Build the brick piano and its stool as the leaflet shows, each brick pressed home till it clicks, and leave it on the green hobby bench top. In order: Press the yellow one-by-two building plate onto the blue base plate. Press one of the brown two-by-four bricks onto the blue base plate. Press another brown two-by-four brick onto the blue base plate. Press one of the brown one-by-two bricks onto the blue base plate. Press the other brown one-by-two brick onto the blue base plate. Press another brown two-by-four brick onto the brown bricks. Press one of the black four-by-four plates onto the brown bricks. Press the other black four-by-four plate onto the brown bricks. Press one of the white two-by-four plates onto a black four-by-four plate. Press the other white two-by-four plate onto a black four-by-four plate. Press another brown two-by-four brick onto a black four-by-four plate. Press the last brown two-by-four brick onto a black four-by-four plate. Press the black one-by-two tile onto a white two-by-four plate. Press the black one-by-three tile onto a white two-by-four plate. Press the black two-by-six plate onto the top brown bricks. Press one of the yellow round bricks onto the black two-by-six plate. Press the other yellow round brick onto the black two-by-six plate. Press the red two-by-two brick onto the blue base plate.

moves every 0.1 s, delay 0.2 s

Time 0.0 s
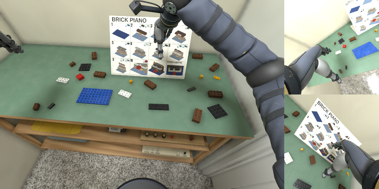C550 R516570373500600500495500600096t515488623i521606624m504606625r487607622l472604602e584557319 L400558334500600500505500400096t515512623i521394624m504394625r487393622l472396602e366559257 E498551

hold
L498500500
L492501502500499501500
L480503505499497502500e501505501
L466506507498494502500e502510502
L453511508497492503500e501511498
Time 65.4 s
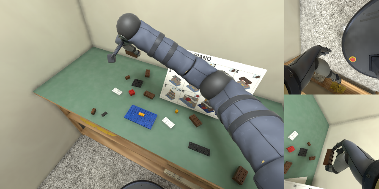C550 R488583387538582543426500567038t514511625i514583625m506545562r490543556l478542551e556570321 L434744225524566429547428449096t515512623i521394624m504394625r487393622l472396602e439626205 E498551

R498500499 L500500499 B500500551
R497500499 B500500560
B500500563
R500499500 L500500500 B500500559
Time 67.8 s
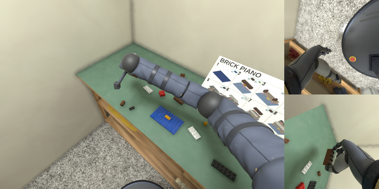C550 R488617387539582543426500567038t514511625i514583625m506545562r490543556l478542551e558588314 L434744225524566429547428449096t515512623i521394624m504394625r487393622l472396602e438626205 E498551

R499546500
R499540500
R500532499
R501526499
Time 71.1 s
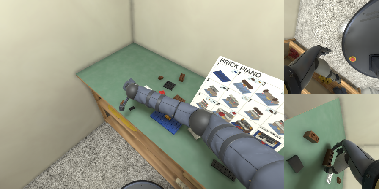C550 R488653387538582543426500567050t514503625i514591626m506544564r490543557l478541552e553600306 L434744225524566429547428449096t515512623i521394624m504394625r487393622l472396602e439626205 E498551

Rm500500505r500500504l500500503
Rt500501500r500500502
Rt500501500m500500502r500500502l501500502
Rr500500502
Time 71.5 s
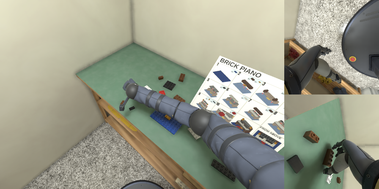C550 R488653387538582543426500567056t515498624i515594626m506544572r490541563l478539557e553600306 L434744225524566429547428449096t515512623i521394624m504394625r487393622l472396602e439626205 E498551

Rl500500502
R500499500r500499501l500500501
R500495500r500499501
R500489500t500503500i500497500
R500485500499499501500t500511500i500489500e507493505
R500483500497498503500t500511500i500489500
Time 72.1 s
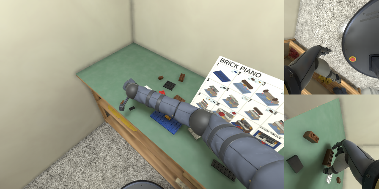C550 R488653387538582543426500567055t515499625i515594626m506544574r490541566l478539559e554600306 L434744225524566429547428449096t515512623i521394624m504394625r487393622l472396602e439626205 E498551

R501484501494498506500t500511500i500490500
R502484502490497508500t500503500i500497500
R502483502488496510500t501516498i502484498m500500498r500500498l500501498
R502482502487496511500t500502500i500496500m499500500r499500500l501500500
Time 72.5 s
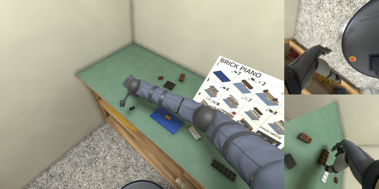C550 R488646387534585540424499565037t515511625i515582626m506544574r490540566l479539559e557597309 L434744225524566429547428449096t515512623i521394624m504394625r487393622l472396602e439626205 E498551

R502484502487496510500t500501500i500497500m500500501r500500501
R501485502489497509500i499505500m500500501r500500501l500500501
R501491502491498507500t500499500
R501496503492498506500i500502500
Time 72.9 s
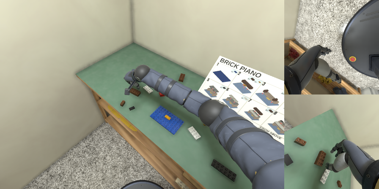C550 R488639387518595525421500561027t515517624i515575625m506544574r490540566l479539559e561593312 L434744225524566429547428449096t515512623i521394624m504394625r487393622l472396602e438626205 E498551

R500502503492497506500
R501508502491497506500
R501510501491498506500
R501509501493498505500
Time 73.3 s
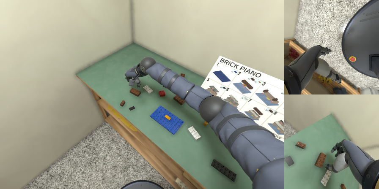C550 R488637388508599512418500558029t515516624i515578625m506544574r490540566l478539559e560590313 L434744225524566429547428449096t515512623i521394624m504394625r487393622l472396602e438626205 E498551

R501507501495498504500
R501504501497499503500
R500501500
hold
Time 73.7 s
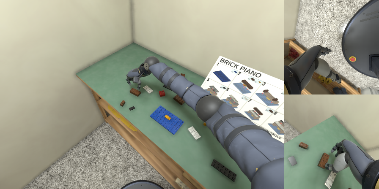C550 R488641388501600502417500555029t515516624i515577625m506544574r490540566l478539559e558590313 L434744225524566429547428449096t515512623i521394624m504394625r487393622l472396602e439626205 E498551

hold
hold
R501504500
R502507500499500499500
R502512499
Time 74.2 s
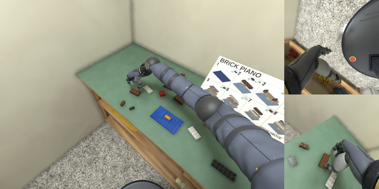C550 R488642388499600501416499555029t515516624i515578625m506544574r490540566l478539559e557590313 L434744225524566429547428449096t515512623i521394624m504394625r487393622l472396602e439626205 E498551

R501516500
R501516500
R501512500500499500500
R500508500
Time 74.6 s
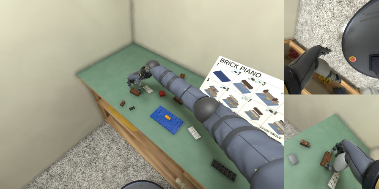C550 R489648388500600500416500555029t515516624i515577625m506544574r490540566l478539559e556591312 L434744225524566429547428449096t515512623i521394624m504394625r487393622l472396602e439626205 E498551

R499504500500500500500
hold
hold
R501501500t500505500i500496500
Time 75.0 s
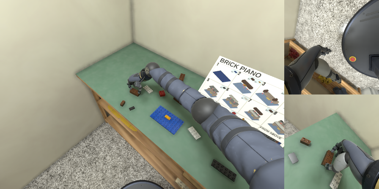C550 R488650388500600500416501554029t515516624i515578625m506544574r490540566l478539559e554592312 L434744225524566429547428449096t515512623i521394624m504394625r487393622l472396602e438626205 E498551

hold
Rt500505500i500495500
R500502499t500505500i499500500
hold
Rt500505500
R500502500t501505500i501500500
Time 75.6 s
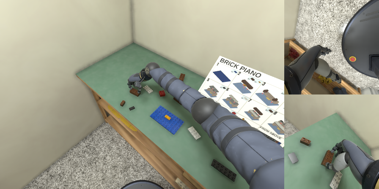C550 R489650388500600500416500555025t514520625i515576625m506544574r490540566l478539559e554592312 L434744225524566429547428449096t515512623i521394624m504394625r487393622l472396602e439626205 E498551

Rt501505500
Rt501506500
hold
Rt501507499
R499502500t501507499
hold
Ri500499500
Rt500506500
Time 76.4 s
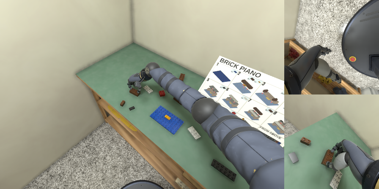C550 R489650388501600500416501555022t515524625i515578625m506544574r490540566l478539559e554592312 L434744225524566429547428449096t515512623i521394624m504394625r487393622l472396602e438626205 E498551

hold
Rt500506499i500499500
Rt501507499
Rt501507499
Rt501504499i500497500
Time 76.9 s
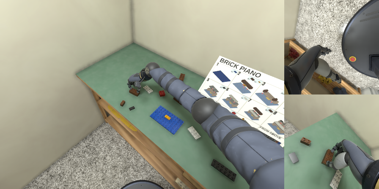C550 R489650388501600500416501555020t514526625i515579626m506544574r490540566l478539559e554592312 L434744226524566429547428449096t515512623i521394624m504394625r487393622l472396602e438626205 E498551

Rt501508497i501492499m500500498r500500498l501500499
Rt501513496i501487498m500500497r500500497l501500497
Ri501487498m500500497r500500497
Rm500500497r500500497l501500497
Rt501513497m500500497r500500497
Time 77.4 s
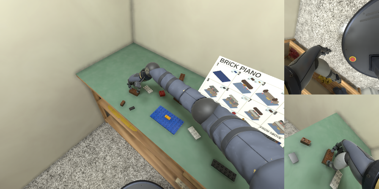C550 R489650388500600500416501554019t515527624i515579625m506544572r490540564l479539558e554592312 L434744225524566429547428449096t515512623i521394624m504394625r487393622l472396602e438626205 E498551

Rm500500497r500500497l500500498
hold
Rm500500497r500501497l500500498
R501502500
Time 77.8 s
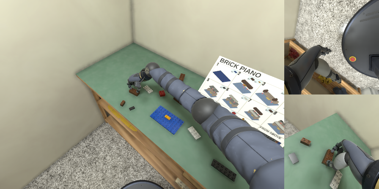C550 R488650388500600500416500554018t515528624i515577625m506544569r490540561l479539555e554592312 L434744225524566429547428449096t515512623i521394624m504394625r487393622l472396602e438626205 E498551

R501500500m500500497r500501498l500501498
R501497500
R501494500t501511497i501490499m500501498r499501498l500501499
R503489498500501500500t501507499i501494500l500501499
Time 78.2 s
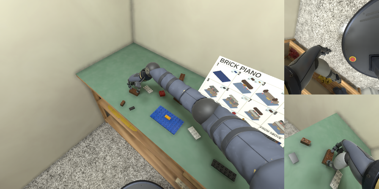C550 R489650387500600500416500555018t515528624i515578625m506544565r490541558l479540552e555592312 L434744225524566429547428449096t515512623i521394624m504394625r487393622l472396602e439626205 E498551

R508486494t501505499i501495500r500501500l500501500
R519486486500502500500m500500501e534505495
R528488479500503500500m500500502r500500502l501500501e546508490
R537492472500504500500t500506498
